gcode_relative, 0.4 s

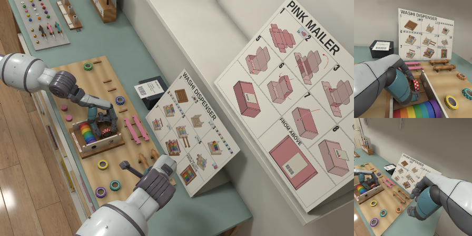R 755 -346 294, -12 29 -95, 92 40 0, 26, tips 21 35 153, 30 81 155, 6 81 155. L 756 30 53, 1 -64 -77, -100 -3 1, 24, tips 22 -27 153, 23 -86 155, 9 -56 79. Base. Camera 403 -839 1388, 39 48 -79, 88 -45 16

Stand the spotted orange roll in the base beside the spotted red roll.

T1 G91 G1 X0.0 Y0.0 Z0.0 A0.0 B0.0 C0.0 S26.3
T2 G91 G1 X0.2 Y-3.9 Z29.6 A0.3 B-0.1 C-0.2 S29.9
T2 M100 (thumb) -0.7 3.3 0.0
T2 M100 (index) -1.3 -6.6 0.1
T2 M100 (middle) 0.0 -0.1 6.0
